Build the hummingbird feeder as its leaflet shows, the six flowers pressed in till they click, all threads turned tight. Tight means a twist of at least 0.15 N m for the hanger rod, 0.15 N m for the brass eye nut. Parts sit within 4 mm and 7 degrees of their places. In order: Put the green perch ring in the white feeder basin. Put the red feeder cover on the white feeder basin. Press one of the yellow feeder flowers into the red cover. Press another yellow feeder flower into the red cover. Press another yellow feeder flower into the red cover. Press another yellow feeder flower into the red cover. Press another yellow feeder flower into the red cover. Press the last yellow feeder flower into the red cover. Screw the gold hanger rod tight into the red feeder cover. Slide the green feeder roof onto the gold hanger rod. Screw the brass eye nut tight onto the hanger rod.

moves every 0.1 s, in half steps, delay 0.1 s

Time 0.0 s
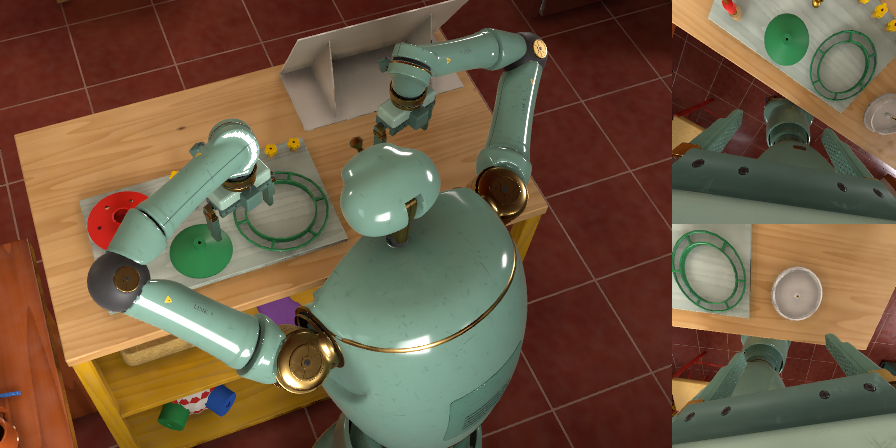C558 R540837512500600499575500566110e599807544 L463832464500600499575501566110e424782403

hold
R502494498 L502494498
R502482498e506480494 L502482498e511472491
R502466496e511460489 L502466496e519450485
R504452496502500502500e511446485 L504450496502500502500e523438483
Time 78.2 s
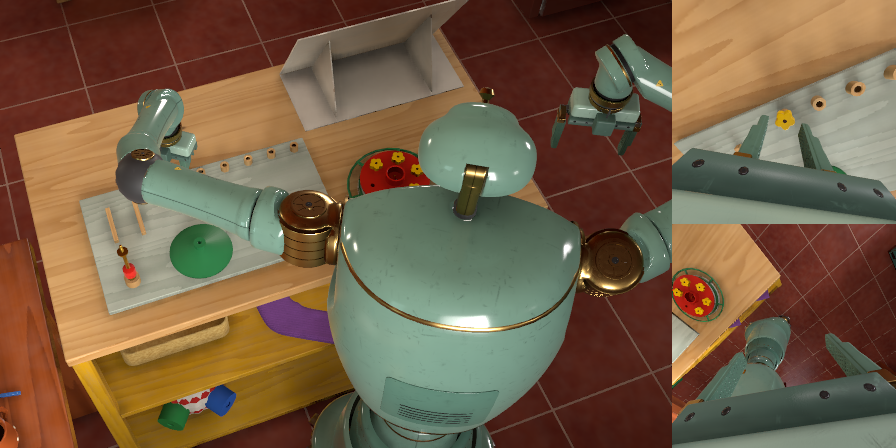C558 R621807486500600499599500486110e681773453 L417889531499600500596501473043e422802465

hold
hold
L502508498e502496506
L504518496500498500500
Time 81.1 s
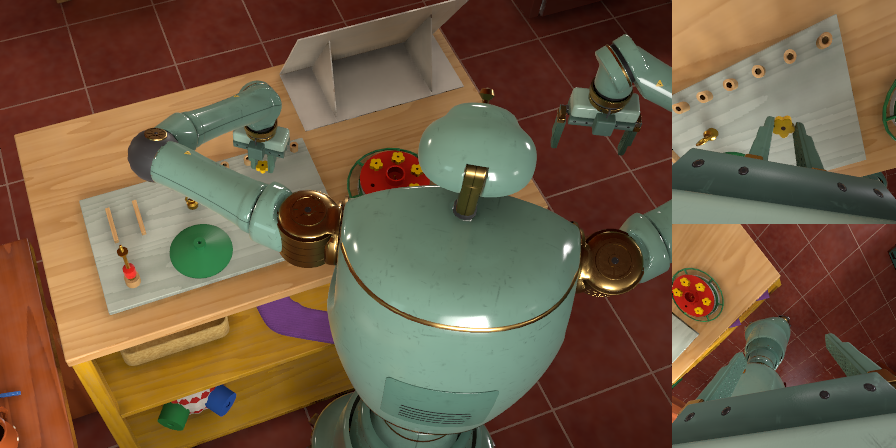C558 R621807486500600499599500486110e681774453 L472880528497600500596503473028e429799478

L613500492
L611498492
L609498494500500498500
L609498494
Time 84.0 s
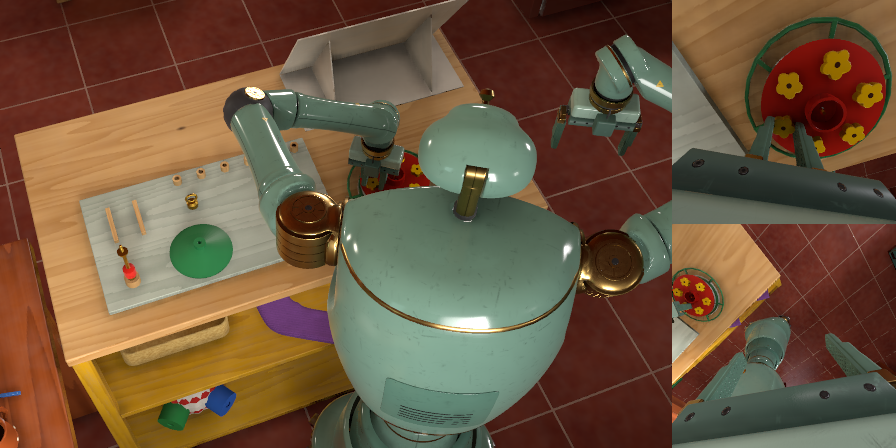C558 R621807486500600500599500486110e681774453 L528891526497600501596503473028e466807507

hold
hold
L498510498
L498502498498500500510
L498500498498500500509
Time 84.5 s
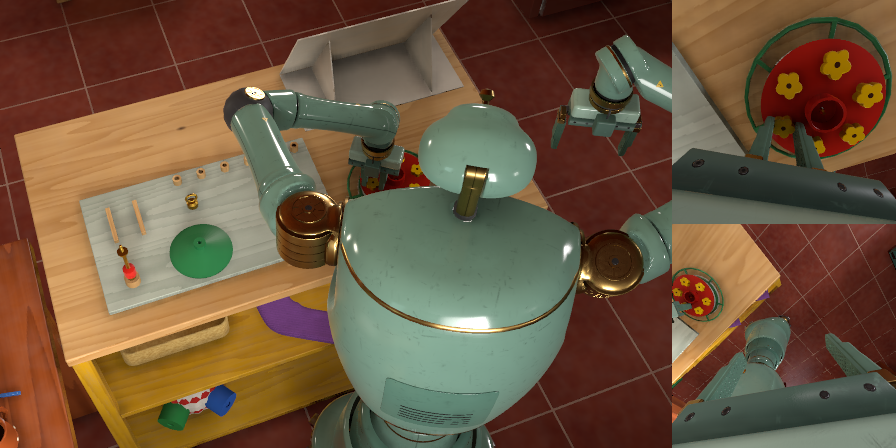C558 R621807486500600499599500486110e681774453 L528891526497600500596502473033e465807507

hold
hold
hold
hold
L500478500
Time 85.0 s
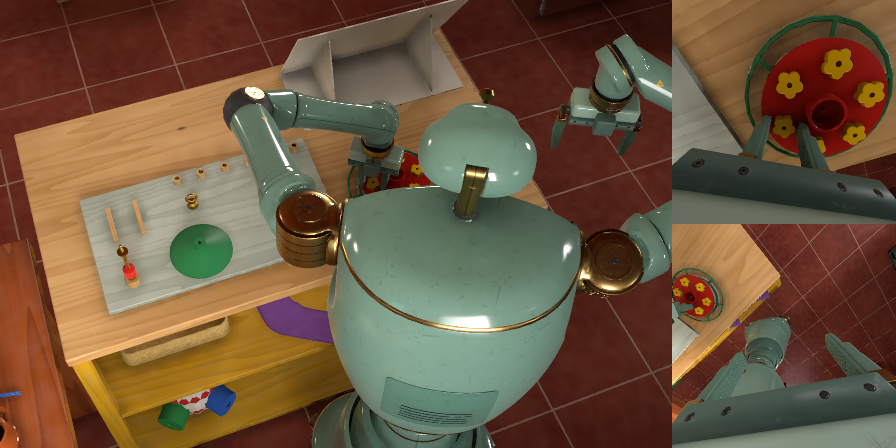C558 R621807486500600499599500486110e681774453 L528891526498600500596502473037e465807507

L500452498
L494422496
L486406493
L471398488
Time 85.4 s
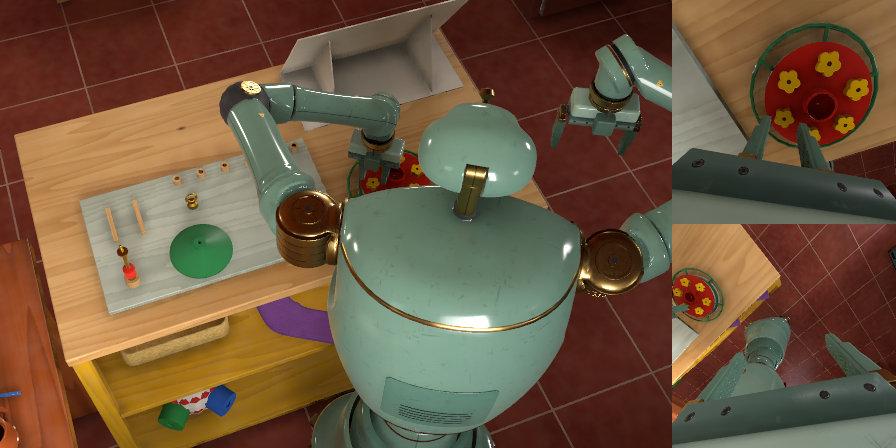C558 R621807486500600499599500486110e681774453 L527880525498600500596502473037e462799506

L455402479500500500500
L434418468
L416436459500500502500
L404460454
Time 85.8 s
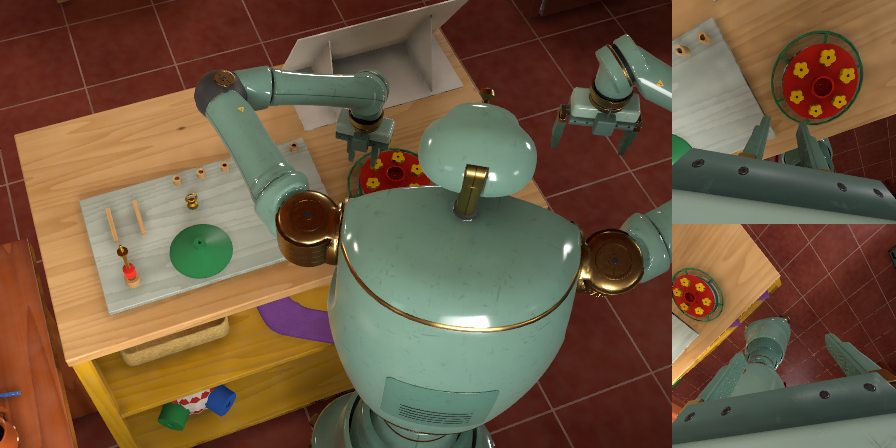C558 R621807486500600499599500486110e681774453 L516861521499600501596502473037e447788497

L399478452
L395490452
L395496452
L395500450
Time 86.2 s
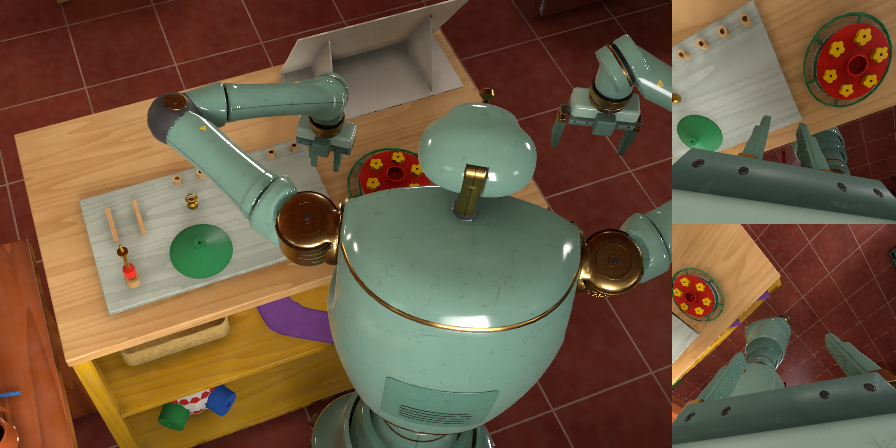C558 R621807486500600499599500486110e681774453 L496857511499600501596502473037e429790478

L393502450500500502500
L393500452
L393500452500500502503
L395500452
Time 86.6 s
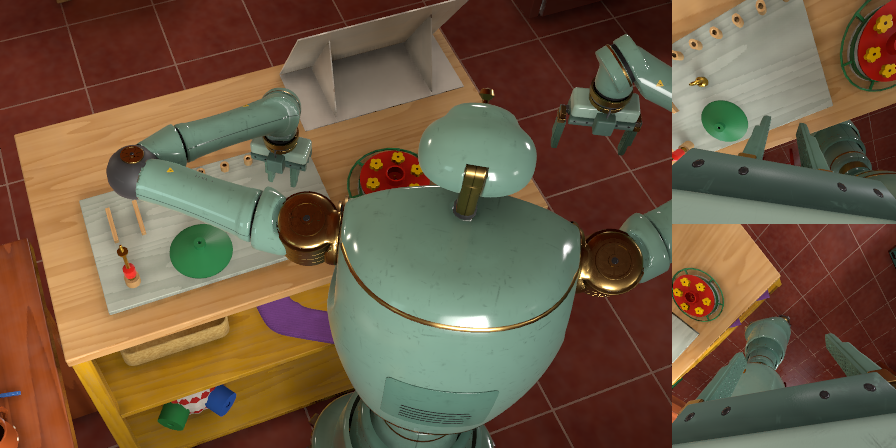C558 R621807486500600499599500486110e681774453 L474857501499600501596501473038e417796451

L393502452
L393500452500498504500e501536374
L393500452e511540382
L393500450e518532391
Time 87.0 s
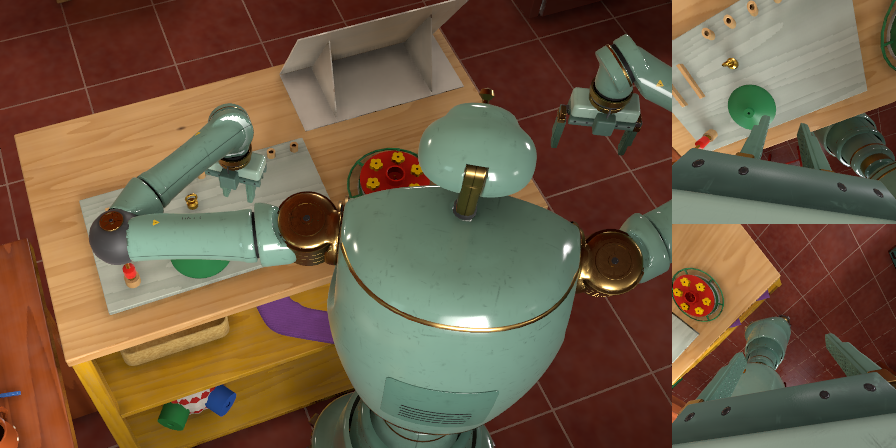C558 R621807486500600499599500486110e681773453 L452857491499600501596501473040e417804424

L393500450e524526403
L393500452e527526419
L393500452e528528435
L391500450500500504500e527524445
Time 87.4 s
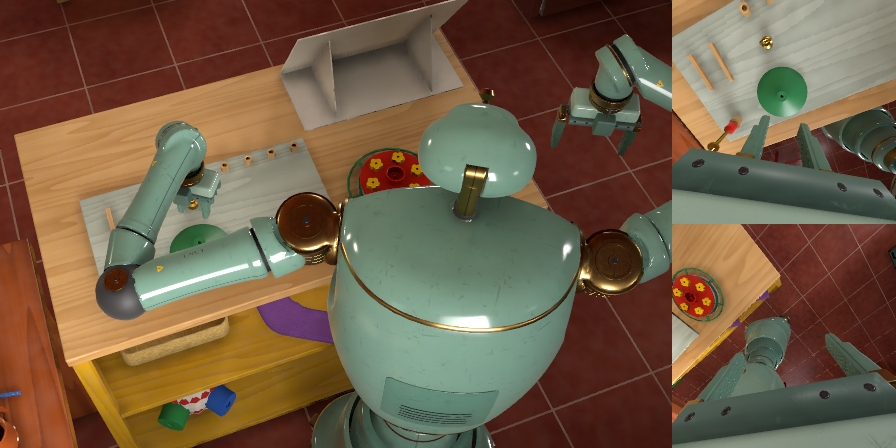C558 R621807486500600500599500486110e681773453 L431857481499600501596501473040e422810407

L391500450e522518459
L395502452e518516471
L400502454e515518479
L422506464e511518491
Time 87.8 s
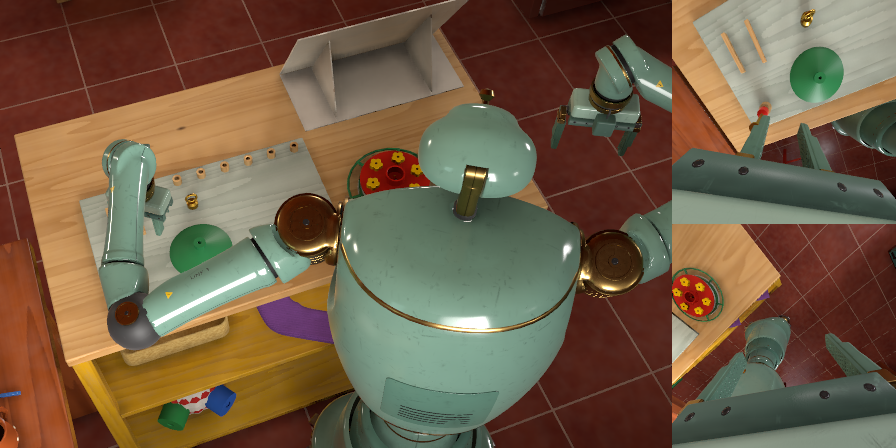C558 R621807486500600499599500486110e681774453 L409857471499600501596501473040e426814400

L447512473e508518494
L475512487e504512500
Le502504498
L498500500
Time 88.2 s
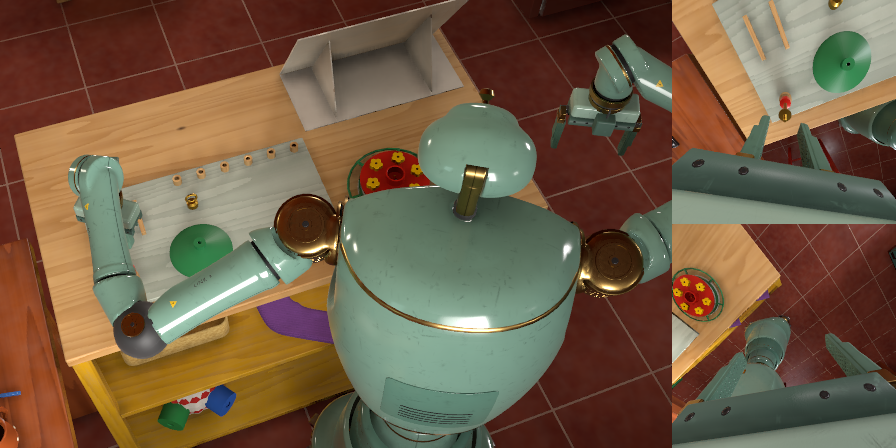C558 R621807486500600500599500486110e681773453 L400859466499600501596501473040e427816399

hold
L500500500
L502514498498500498500
L504528498496500496500
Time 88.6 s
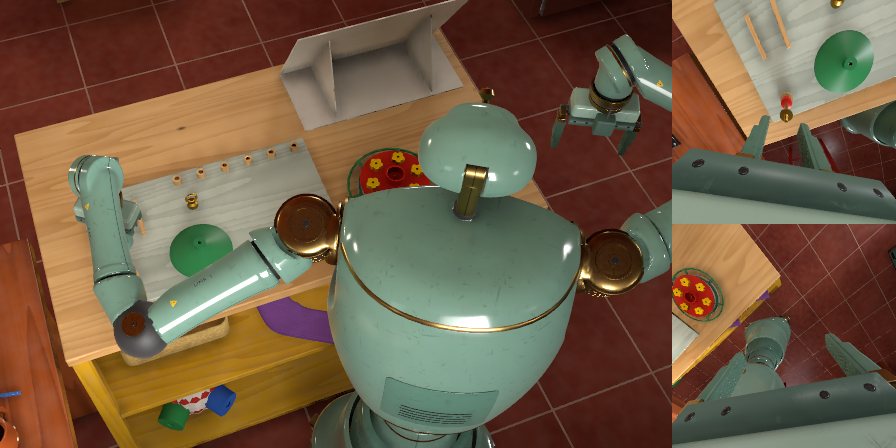C558 R621807486500600500599500486110e681773453 L400860466499600500596501473040e427817399

L502540500e504520506
L500546500e510534505
L500548498e512536505
L500544498e512530501
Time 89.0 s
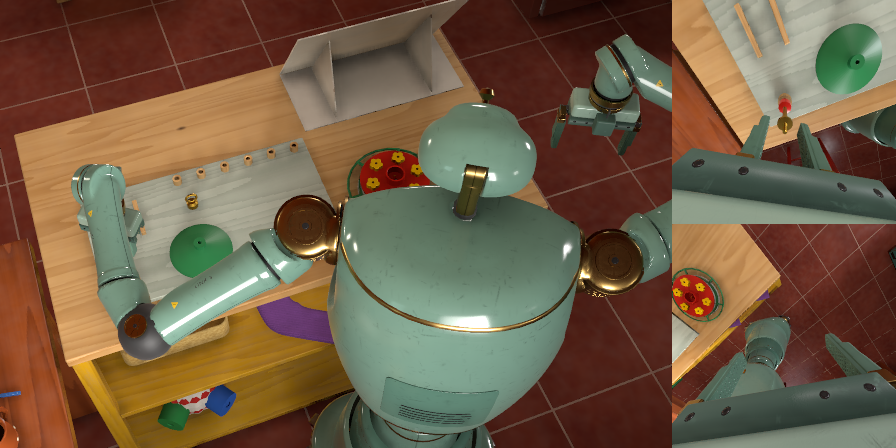C558 R621807486500600499599500486110e681774453 L401869466500600499596499473040e429822400

L500536500e510524503
L500528500e508520502
L500516500
hold
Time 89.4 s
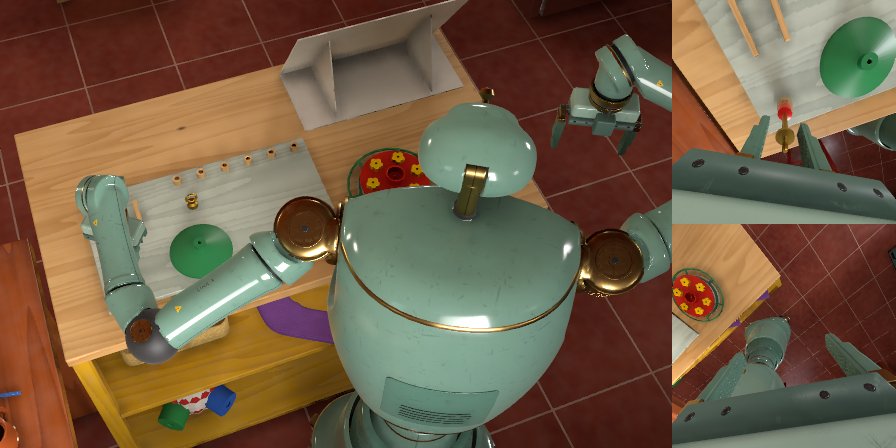C558 R621807486500600499599500486110e681774453 L400876466500600499596499473040e430826401

hold
L500498500500500500460
hold
hold
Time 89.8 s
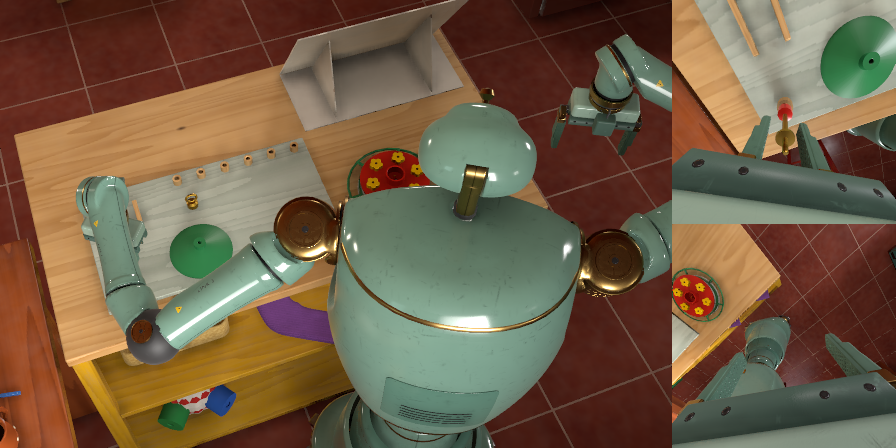C558 R621807486500600500599500486110e681774453 L400876466500600499596499473021e430826401

hold
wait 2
L500484498
L502466498
L504446500500498500500e486464497
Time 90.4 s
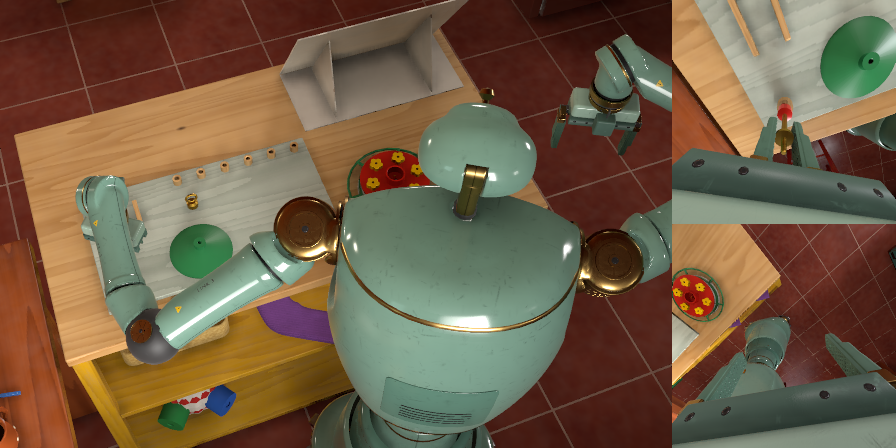C558 R621807486500600499599500486110e681774453 L400874466500600499596499473021e430824400

L512440505500496498500e486464499
L541448520500492498500e484460503
L572464534500488500500e484462507
L594482543500486500500e481466519
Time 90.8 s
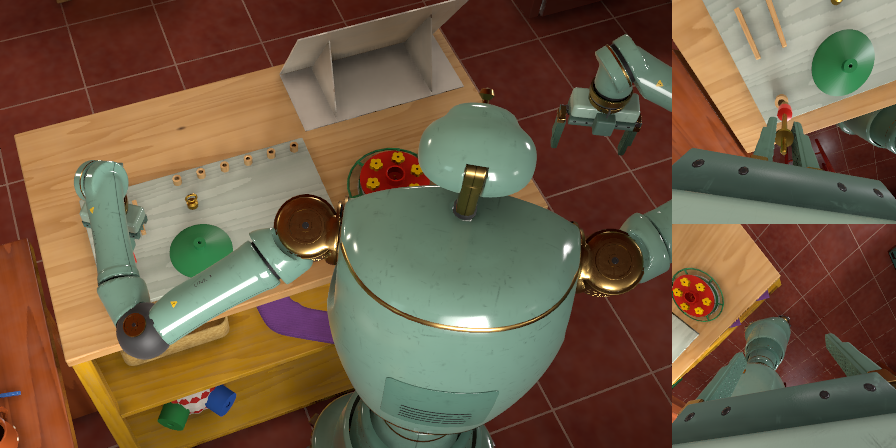C558 R621807486500600500599500486110e681774453 L406863469500600499597499477021e427816401

L602494546500486498500e480474527
L603500548500486498500e478480541
L601500548500486498500e475478553
L601500548502486498500e473472559
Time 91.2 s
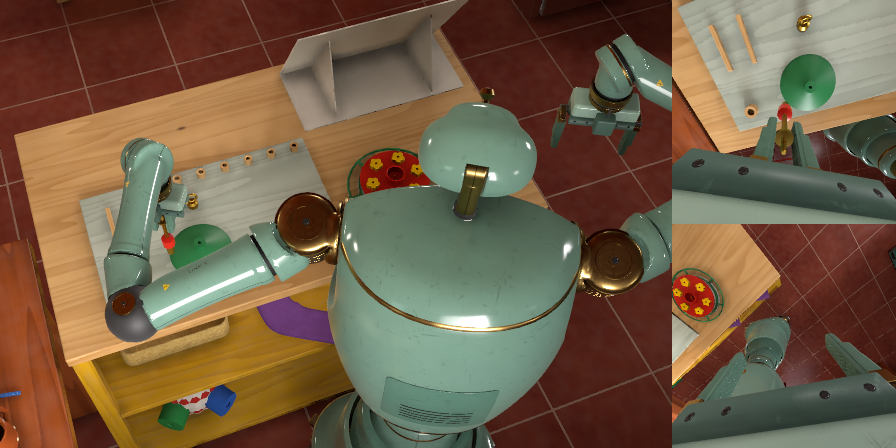C558 R621807486500600500599500486110e681773453 L426861478499600499599501487021e422811408

L603498548502486498500e474472573
L603500548500486498500e475474587
L601498548500486498500e480472601
L602500546500486498500
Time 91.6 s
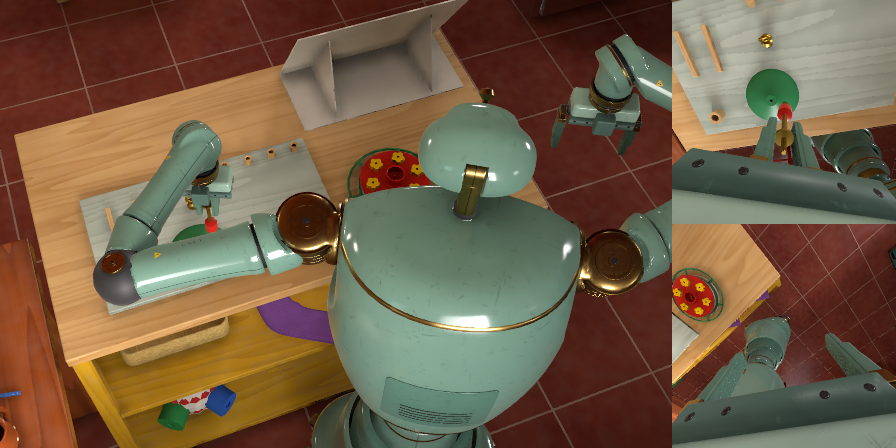C558 R621807486500600500599500486110e681774453 L447862489499600499600501497021e417804426

L603498548502486498500
L603498548502486498500
L601498548500486498500
L601500548500486498500
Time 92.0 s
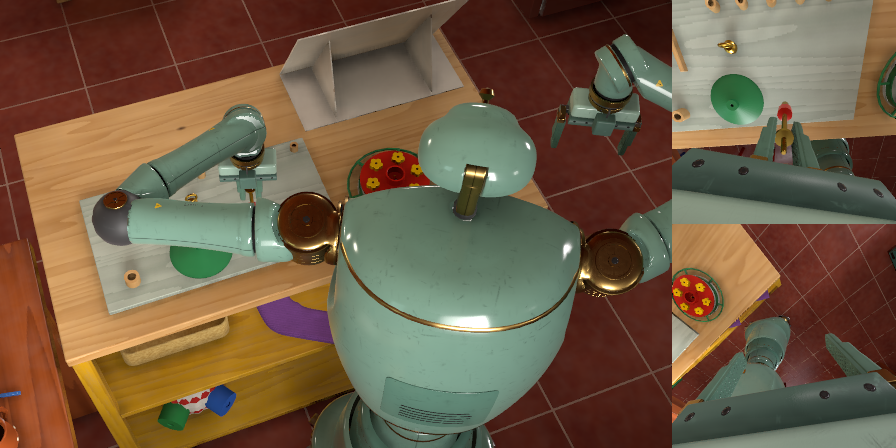C558 R621807486500600499599499486110e681774453 L468861499498600499600502508021e418796453

L601498548500486498500e545460629
L601498548502486498500
L599496550502486498500
L601498550500486498500
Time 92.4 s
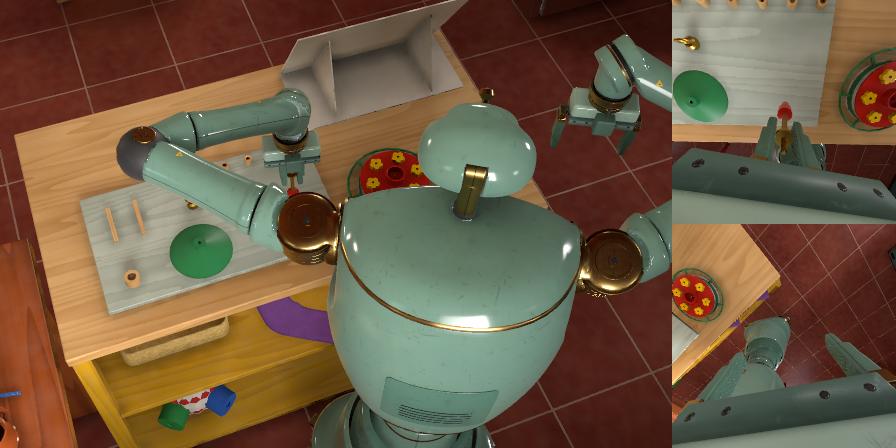C558 R621807486500600499599499486110e681774453 L489862509498600499598502518021e429789478

L601498550500486498500
L601498550502484500500
L601498550502484500500
L601498550502486498500
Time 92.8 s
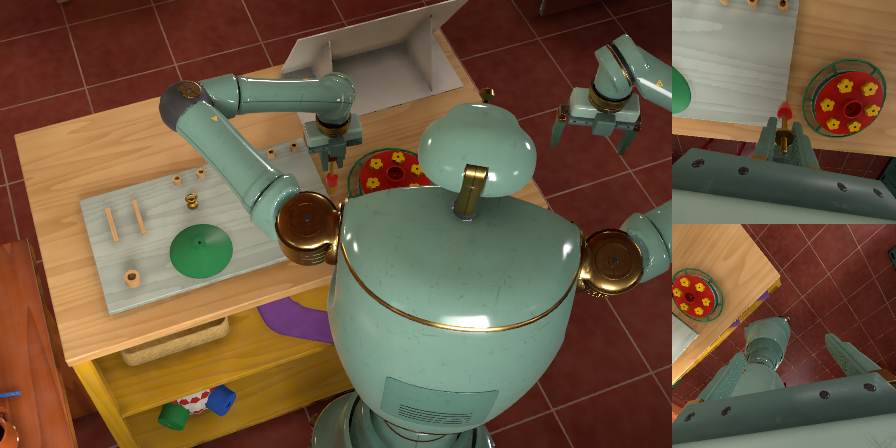C558 R621807486500600499599499486110e681774453 L512862520498600499595502530021e448785497

L599498550502486498500
L597498548502486500500
L590500545502488500500
L570506536502490498500
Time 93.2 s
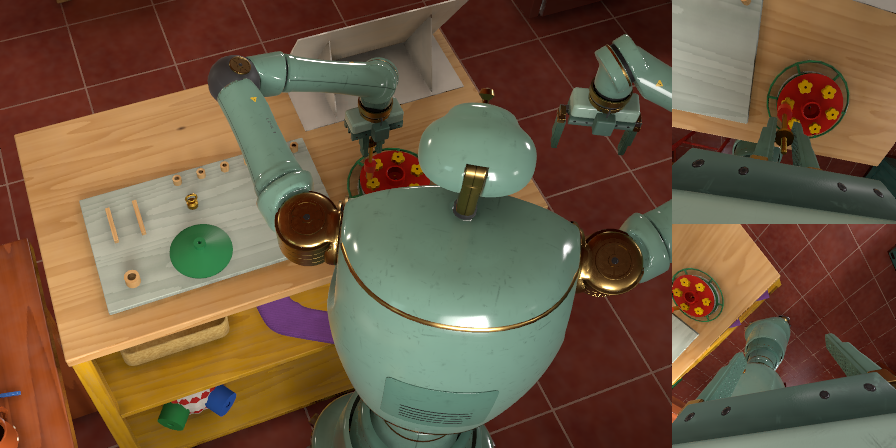C558 R621807486500600499599499486110e681774453 L530862529498600499593503538021e468784508

L547510525502494498500
L521508513
hold
L500498502502500500500
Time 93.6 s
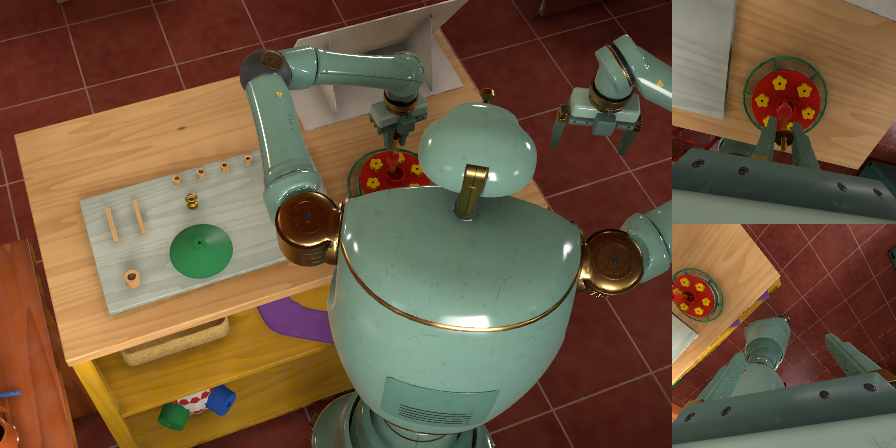C558 R621807486500600499599500486110e681774453 L538864533498600499591502541021e474786510

hold
L500498498
L504500492
L507502488
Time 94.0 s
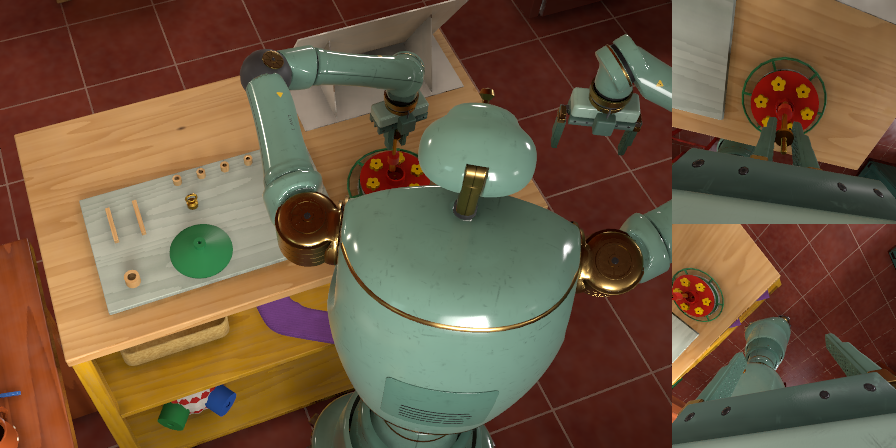C558 R621807486500600499599500486110e681774453 L538864533498600500591502541021e475786510

L507506488
L505508490
hold
hold
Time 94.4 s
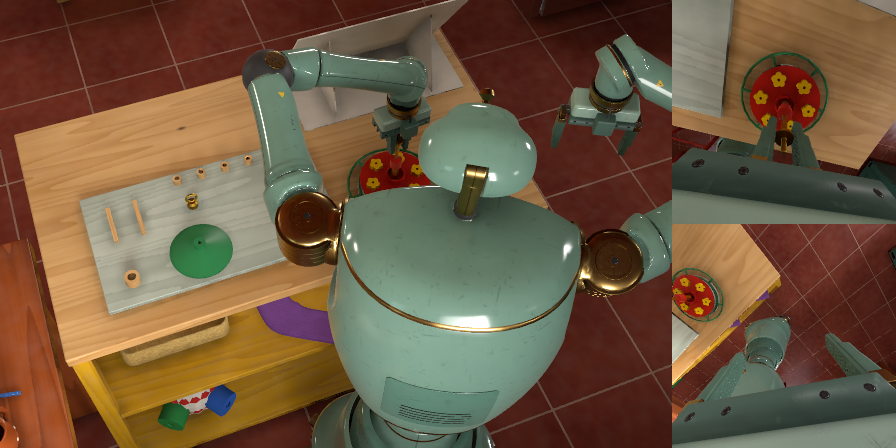C558 R621807486500600499599500486110e681774453 L540865531498600500591502541021e475786510

hold
L500500498
L500504498
L500506498
L500508500
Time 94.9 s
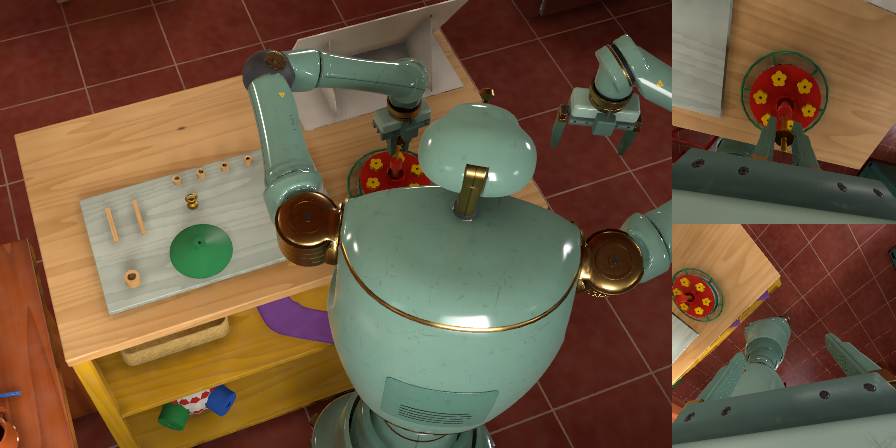C558 R621807486500600499599500486110e681774453 L540866531498600500591502541021e476787510

L500508500
L500508500
L500506500
L500506498
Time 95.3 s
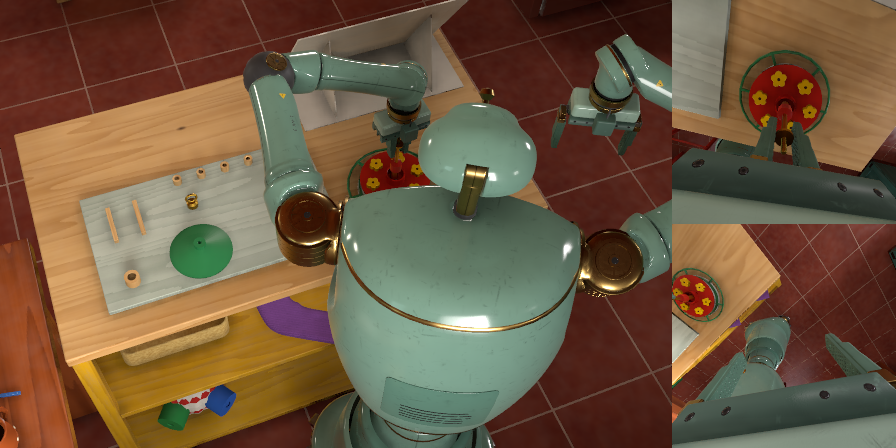C558 R621807486500600499599500486110e681774453 L540868531498600500591502541021e476788511

L500504498
hold
hold
L500502498500516498500
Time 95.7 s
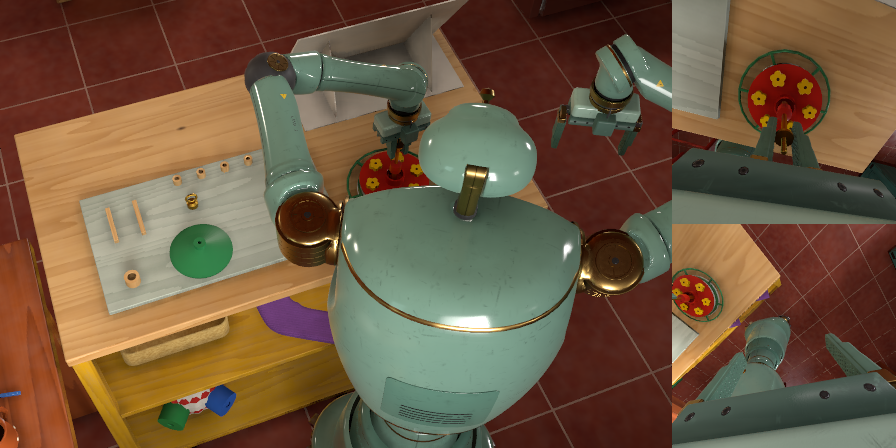C558 R621807486500600499599500486110e681774453 L540868531498600500591502541021e476788511

L500502498500536498500
L500502498500568498500
L500502500500596498500
L500502500500612500500
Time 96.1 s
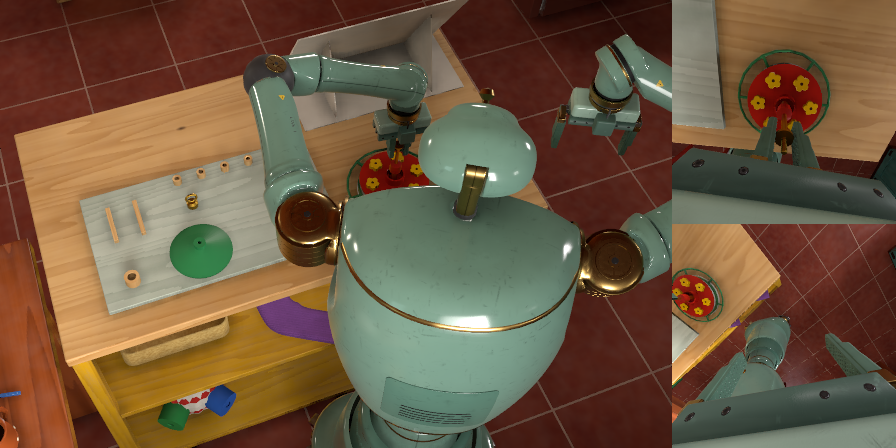C558 R621807486500600499599500486110e681774453 L540868531498600500600502508021e475791511

L500502500500616500500
L500502500500618500500
L500502500500616500500
L500502500500616500500
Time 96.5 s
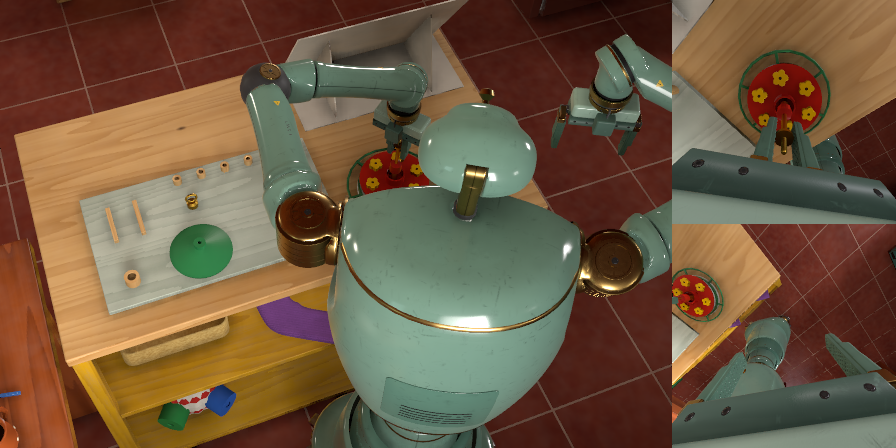C558 R621807486500600499599500486110e681774453 L540869531498600500573502432021e473797510

L500502500500616500500
L500502500500616500500
L500500500500616500500
L500500500500616500500
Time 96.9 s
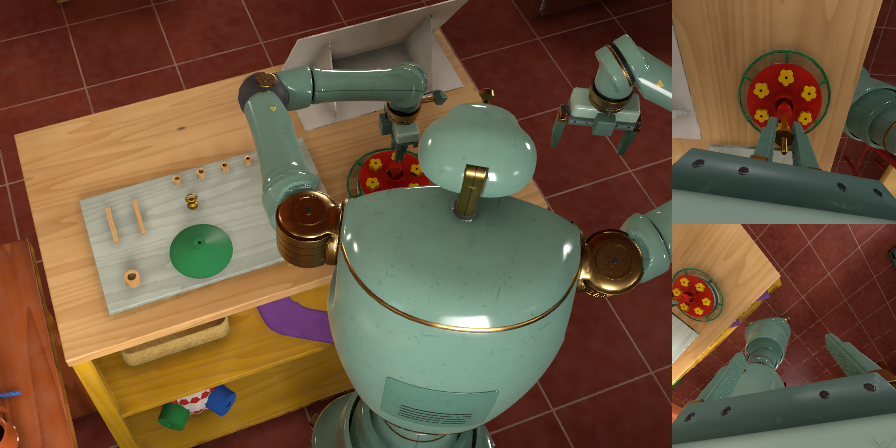C558 R621807486500600499599500486110e681774453 L540869531498600500489500401021e472802510

L500500500500616500500
L500500498500616500500
L500500498500616502500
L500500498500616502500
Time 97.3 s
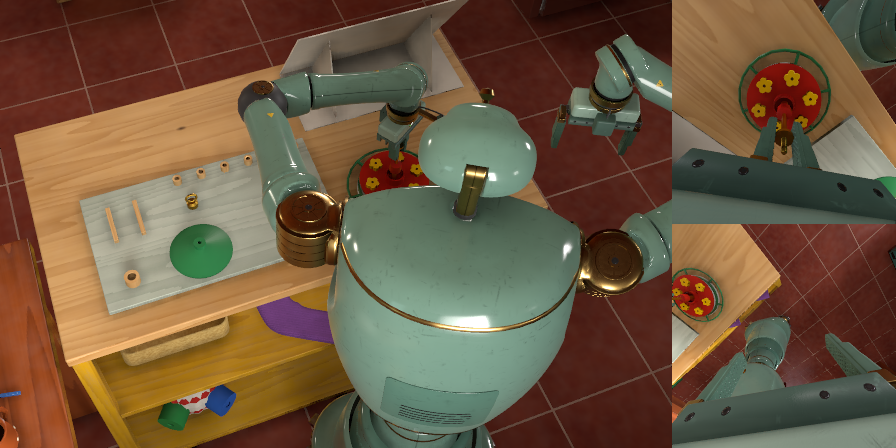C558 R621807486500600499599500486110e681774453 L540869531498600500425499434021e472807509

L500500500500614500500
L498500500500614500500
L498500500500614500500
L500500500500616502500
